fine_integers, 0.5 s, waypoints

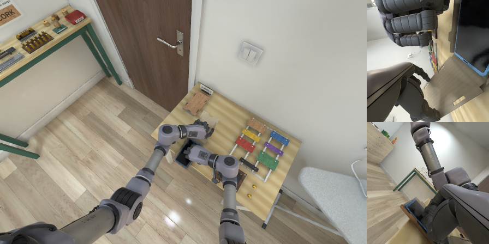R 409 59 18, 15 50 -85, -1 86 50, 0, tips 21 44 80, 21 49 125, 5 43 75, -11 40 66, -27 38 60. L 574 17 81, 86 -26 -43, 24 97 -11, 47, tips 14 -4 125, 24 -89 126, 5 -45 63, -12 -42 56, -28 -39 51. Base. Head 18 65. Camera 218 19 846, 40 13 -91, 31 -95 0
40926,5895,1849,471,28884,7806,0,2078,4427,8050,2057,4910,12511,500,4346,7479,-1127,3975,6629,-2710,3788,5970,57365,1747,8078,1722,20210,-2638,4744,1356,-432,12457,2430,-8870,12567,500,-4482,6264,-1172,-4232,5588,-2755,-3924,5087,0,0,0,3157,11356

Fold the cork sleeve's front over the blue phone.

41586,-1736,5411,3744,29202,8337,0,2075,4439,8056,2042,4838,12455,500,4381,7550,-1121,3975,6619,-2701,3798,6007,57367,1724,8080,1762,20199,-2654,3246,1687,-3569,12070,2229,-5660,12063,500,-4484,6255,-1162,-4236,5580,-2732,-3932,5080,-1,19,0,3144,11355
